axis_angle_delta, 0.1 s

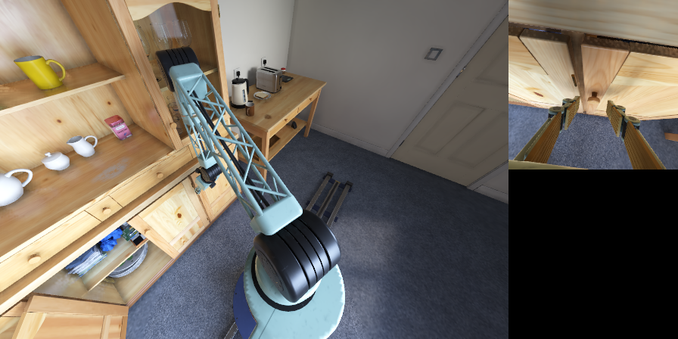R 741 -182 618, 49 1 -87, 1 -100 0, 70. Camera 29 148 1584, 41 -53 -74, -79 -61 0

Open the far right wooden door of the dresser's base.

position: 1.1 -0.1 -1.0; rotation: -0.55 -0.80 -0.25 0.4
